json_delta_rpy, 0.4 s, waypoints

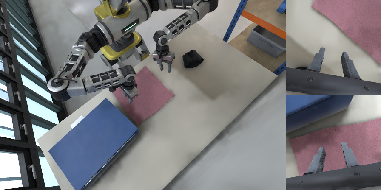R 333 -236 69, 0 -24 -97, -100 3 0, 39. L 338 44 73, 26 -6 -96, -89 -41 -21, 39. Base. Camera 724 -338 883, -39 19 -90, 63 77 -11

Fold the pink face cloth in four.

{"right": {"position": {"x": 0.0, "y": -0.1, "z": -0.2}}, "left": {"position": {"x": -0.7, "y": -75.5, "z": -3.6}, "rotation": {"roll": -9.4, "pitch": 9.0, "yaw": -26.2}}}
